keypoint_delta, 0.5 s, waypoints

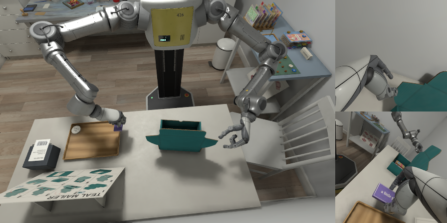R -274 758 388, 2 100 0, 100 -2 -1, 26, tips 13 18 134, 16 74 135, 7 48 68, -11 46 60. L 251 693 254, -87 44 -25, -28 -1 96, 16, tips 15 -28 135, 17 -74 136, 7 -47 80, -11 -44 71. Base. Camera 873, -1 86 52, 100 1 0

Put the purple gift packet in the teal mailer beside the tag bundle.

R688492480517500501487500495t502515498i502486496m500499500r500499500 L501500500500501495498501504t501500500i500500500m500501500r500500500 B500500500
